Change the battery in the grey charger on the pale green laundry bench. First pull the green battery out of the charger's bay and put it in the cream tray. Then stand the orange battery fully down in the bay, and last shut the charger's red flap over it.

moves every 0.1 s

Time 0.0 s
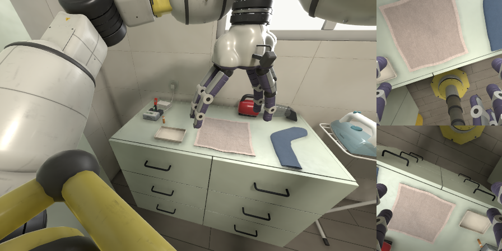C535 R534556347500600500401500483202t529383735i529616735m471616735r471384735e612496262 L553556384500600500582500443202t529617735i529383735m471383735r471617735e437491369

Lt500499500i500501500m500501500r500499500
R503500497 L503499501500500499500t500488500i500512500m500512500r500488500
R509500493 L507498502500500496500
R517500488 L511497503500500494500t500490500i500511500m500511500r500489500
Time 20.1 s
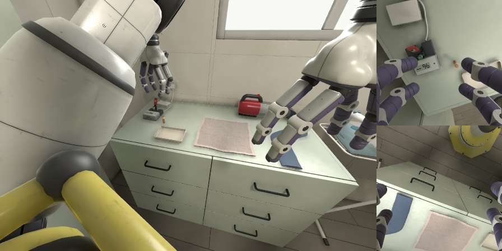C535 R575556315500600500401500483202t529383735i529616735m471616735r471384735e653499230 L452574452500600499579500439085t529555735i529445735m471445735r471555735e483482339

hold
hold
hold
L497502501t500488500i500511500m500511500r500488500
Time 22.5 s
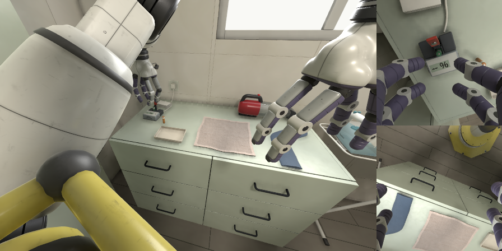C535 R575556315500600500401500483202t529383735i529616735m471616735r471384735e653499230 L435591455500600499579500439055t529540735i529460735m471460735r471540734e477486348

L500519502t500495500i500505500m500505500r500495500e512517506
L500523502t500495500i500505500m500505500r500495500e510516507
L501524502t500495500i500505500m500505500r500495500e507512506
L501521502t500495500i500505500m500505500r500495500e504508505
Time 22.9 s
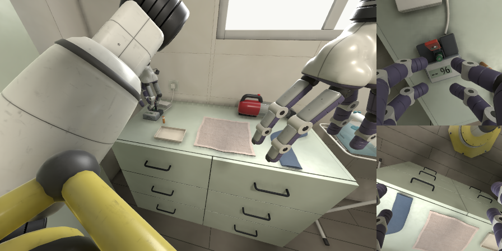C535 R575556315500600500401500483202t529383735i529616735m471616735r471384735e653499230 L435599456500600499579500439044t529535735i529465735m471465735r471535734e481492350

L500519501t500495500i500505500m500505500r500495500e503507503
L500517500t500495500i500505500m500505500r500495500e503505502
L500513500t500495500i500505500m500505500r500495500
L500509500t500495500i500505500m500505500r500495500
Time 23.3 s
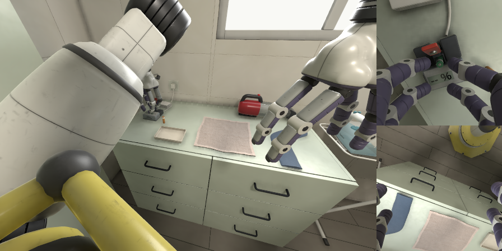C535 R575556315500600500401500483202t529383735i529616735m471616735r471384735e653499230 L435608456500600499579500439031t529527735i529471734m471471735r471529734e482495352

L500506500t500495500i500505500m500505500r500495500
Lt500495500i500505500m500505500r500495500
Lt500495500i500505500m500505500r500495500
Lt500495500i500505500m500505500r500495500
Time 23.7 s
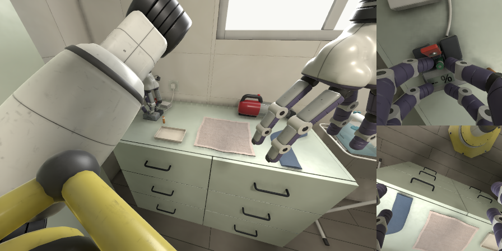C535 R575556315500600500401500483202t529383735i529616735m471616735r471384735e653499230 L436609456500600499579500439018t529521734i529477735m471477735r471523734e482496353

Lt500495500i500505500m500505500r500495500
Lt500501500i500505500m500505500r500495500
Lt500501500i500505500m500505500r500495500
Li500500499m500505500r500495500
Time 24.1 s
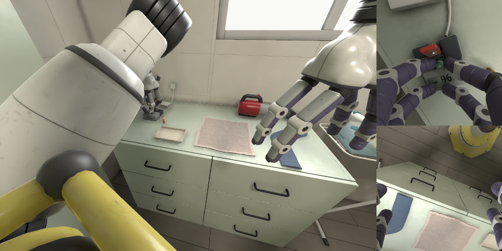C535 R575556315500600500401500483202t529383735i529616735m471616735r471384735e653499230 L436609456500600499579500439013t529520735i529482735m471483735r471517735e482496353

Li500499500m500505500r500495500
Lm500505500r500495500
Lm500505500r500495500
Lt500491496i500512495m500511495r500489495
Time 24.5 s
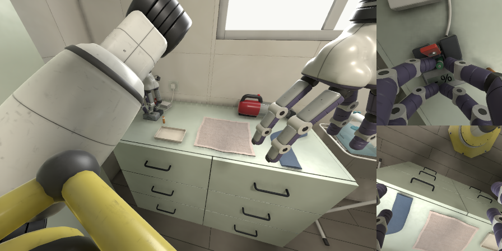C535 R575556315500600500401500483202t529383735i529616735m471616735r471384735e653499230 L436609456500600499579500439014t529520735i529481735m471488735r471512735e482496353

Lt500482493i500525490m500523489r500478489
Lt500498499i500504498m500505498r500496498
Lt500491497i500515494m500516494r500484494
Lt500483493i500527488m500528487r500473487
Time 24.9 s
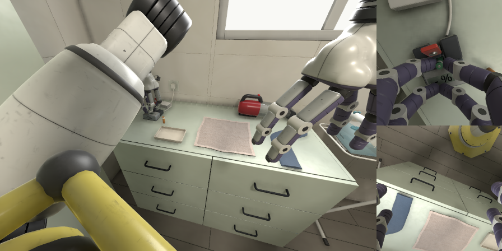C535 R575556315500600500401500483202t529383735i529616735m471616735r471384735e653499230 L435609456500600499579500439010t529518734i529482734m471490734r471511734e482496353

Lt500478490i500533484m500533482r500467482
Lt500479490
Li500533484
Lr500467483
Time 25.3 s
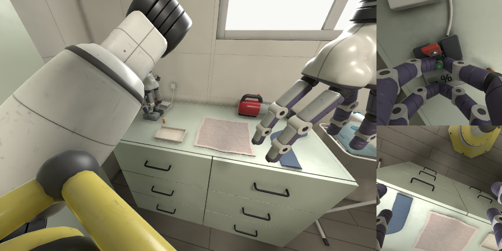C535 R575556315500600500401500483202t529383735i529616735m471616735r471384735e653499230 L436609456500600499579500439008t529516734i529483734m471491734r471510734e482496353

hold
hold
L500505499
L500510499
L500514499501501499500
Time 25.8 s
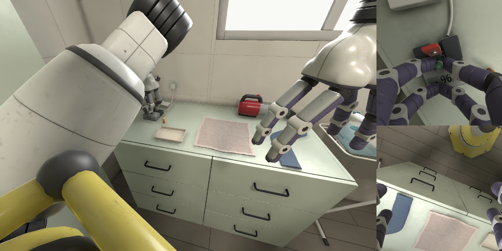C535 R575556315500600500401500483202t529383735i529616735m471616735r471384735e653499231 L435610457500600500579500439008t529516733i529483734m471491734r471510734e483496353

L499517499502501498500
L499517498503500497500e496494497
L498516498505500496500
L497515497507500494500
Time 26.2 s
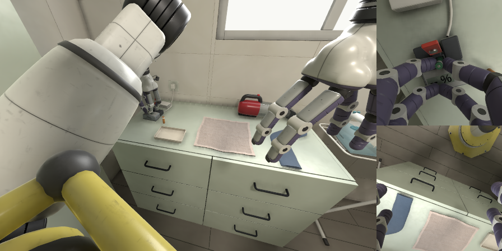C535 R575556315500600500401500483202t529383735i529616735m471616735r471384735e653499231 L435609456503600505579501439008t529516733i529483734m471491733r471509733e482493351

L497515496509500492500
L496514496510501491500
L496514496510501491500
L496515496510500491500e479476490
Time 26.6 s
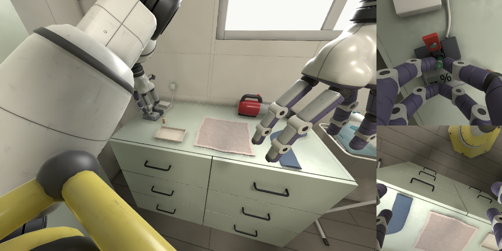C535 R575556315500600500401500483202t529383735i529616735m471616735r471384735e653499231 L435608456512598516579501438008t529516733i529483734m471490733r471509733e478485347

L496515496510500491500e476475491
L496515495510500491500
L495515495510500491500
L496516496509500492500
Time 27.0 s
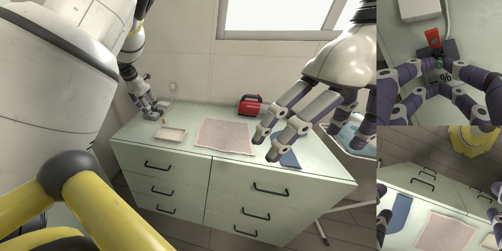C535 R575556315500600500401500483202t529383735i529616735m471616735r471384735e653499231 L434607455521594528579501439008t529516733i529483734m471490733r471509733e471476342

L496516496508500493500
L497517497506500494500
L497516497504500495500
L498511499503501497500e483493501
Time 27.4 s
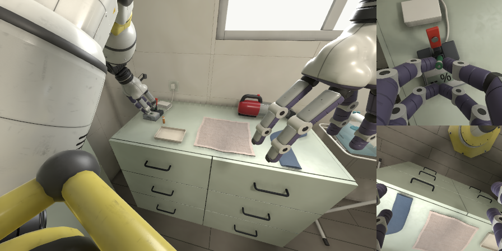C535 R575556315500600500401500483202t529383735i529616735m471616735r471384735e653499231 L433606454526590535579500439008t529516733i529483734m471490733r471509733e465471339

L499505499e489494499
L498499499e493495497
L498494498e496495496
L498492498e497495496
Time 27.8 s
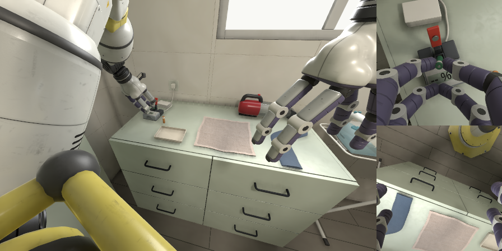C535 R575556315500600500401500483202t529383735i529616735m471616735r471384735e653499230 L433605453527590535579500438008t529516733i529483734m471490733r471509733e463469337

L499493498e498496497
Le499499499
L500500500
hold
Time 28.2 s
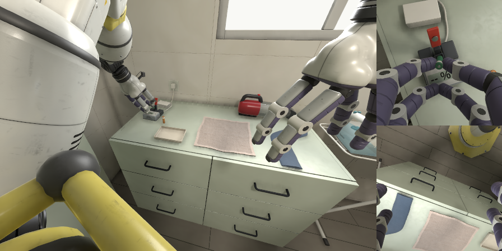C535 R575556315500600500401500483202t529383735i529616735m471616735r471384735e653499230 L433604453527589535579500438008t529516733i529483734m471490733r471509733e462468336

hold
Le493496499
Le481490497
Le473487496
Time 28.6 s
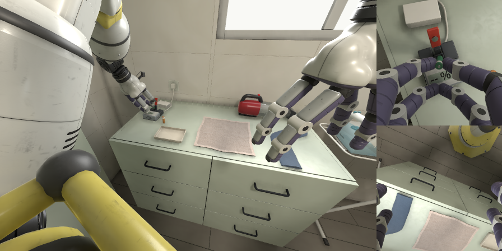C535 R575556315500600500401500483202t529383735i529616735m471616735r471384735e653499230 L433604453527589535579500438008t529516733i529483734m471490733r471509733e459466336

Le471486495
Le470487495
Le469488496
L502500496
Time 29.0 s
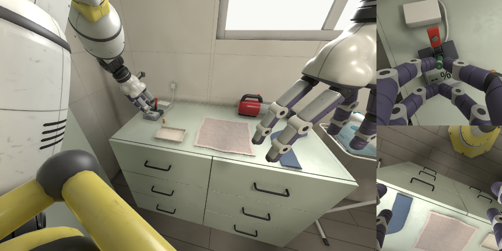C535 R575556315500600500401500483202t529383735i529616735m471616735r471384735e653499230 L433604453527590535579501438008t529516733i529483734m471490733r471509733e447461334

L506500490
L512501482498500501500
L516501473496501503500
L519501467493503506500e539503482
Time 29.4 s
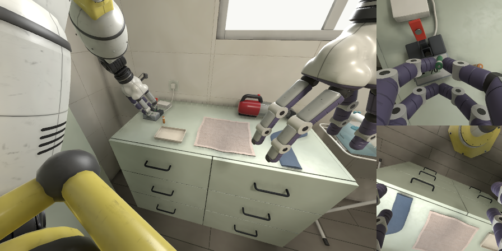C535 R575556315500600500401500483202t529383735i529616735m471616735r471384735e653499230 L438604443525591532578500438008t529516733i529483734m471490733r471509733e452459329

L522500464489504508500e549509482
L524500463487505510500e556515483
L525501462486506511500e557518483
L525500463486505511500e543513484
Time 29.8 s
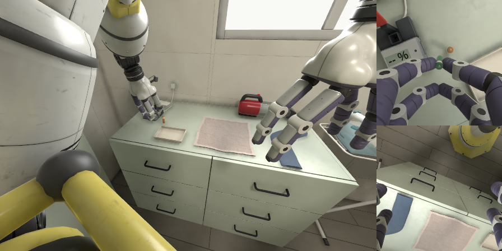C535 R575556315500600500401500483202t529383735i529616735m471616735r471384735e652499231 L447604427513598516573501432008t529516733i529483734m471490733r471509733e472463320

L526501462486505512500e524504483
L524501464488505511500e507496484
L522501466490504508500e498493485
L518503472493503504500e490490489
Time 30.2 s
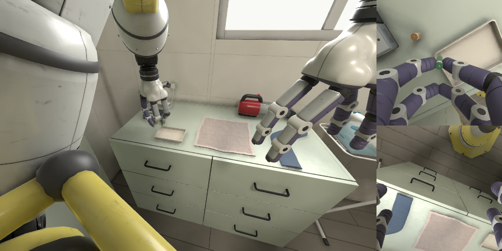C535 R575556315500600500401500483202t529383735i529616735m471616735r471384735e652499231 L456605411499600501569502428008t529516733i529483734m471490733r471509733e479462311

L512504480496501501500e488491493
L507504488e492494498
Le495497501
hold
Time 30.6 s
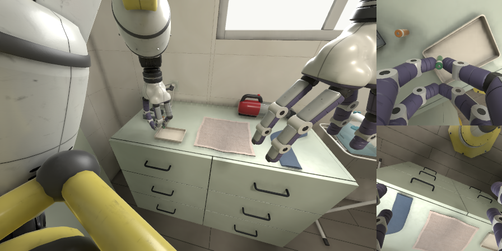C535 R575556315500600500401500483202t529383735i529616735m471616735r471384735e653499230 L459606407498600499569501428008t529516733i529483734m471490733r471509733e477460308

hold
hold
L500506500
L500511500
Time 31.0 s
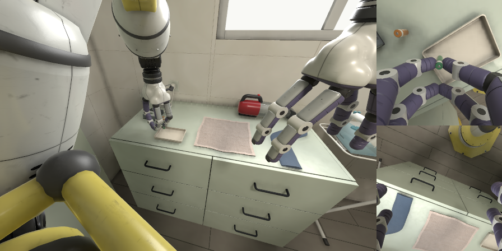C535 R575556315500600500401500483202t529383735i529616735m471616735r471384735e653499231 L459607407499600499569500428008t529516733i529483734m471490733r471509733e477460309

L500513500e500503506
L500510500e499502505
L500507500e500501503
L500506500e500501502
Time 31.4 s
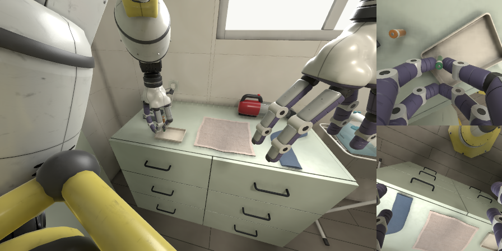C535 R575556315500600500401500483202t529383735i529616735m471616735r471384735e653499230 L459612407499600499569500428008t529516733i529483734m471490733r471509733e477461312

Le500500501
hold
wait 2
Lt500484493i500525489m500525488r500475488
Lt500495498i500509497m500509497r500491497
